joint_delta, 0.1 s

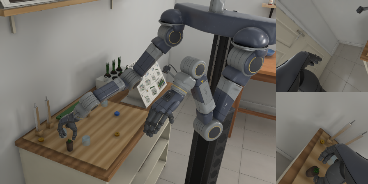R joints 17 43 -46 53 -8 -78 81, 619 -265 94, 0 0 -100, 53 -85 0, 40, tips 15 19 124, 24 74 126, 6 74 125, -10 40 66, -21 39 59. L joints -13 26 1 126 -8 -116 6, 428 146 325, 0 0 -100, -100 0 0, 96, tips 15 12 123, 21 -106 124, 4 -106 125, -13 -107 122, -28 -104 102. Torso joints 775. Base. Camera 959 703 835, -54 -71 -45, -81 58 5

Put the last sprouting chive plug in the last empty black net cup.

R491491500461491538518501t500501500m500500500r500500500l500500500 B500500500
